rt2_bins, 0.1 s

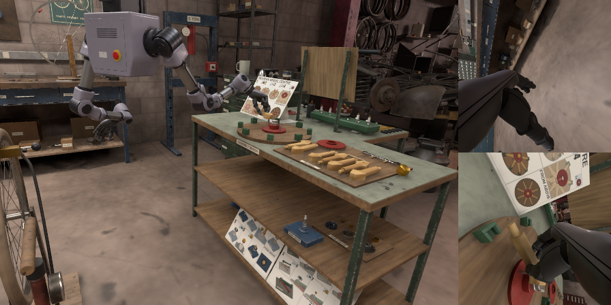R 580 -466 900, -26 -48 -84, 87 -49 1, 20, tips 15 29 124, 22 64 125, 5 64 125, -12 43 56, -28 40 51. L 188 445 667, -52 1 -85, -22 -97 12, 96, tips 15 12 123, 26 -105 124, 5 -106 125, -16 -106 122, -40 -102 103. Base. Camera -982 -1096 1232, 83 45 -33, 49 -87 4

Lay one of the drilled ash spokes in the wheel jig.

0 128 128 127 126 128 128 243 128 128 128 128 128 128 128 128 128 128 128 128 128 128 128 128 128 128 128 128 128 0 128 128 128 128 128 128 128 128 128 128 128 128 128 128 128 128 128 128
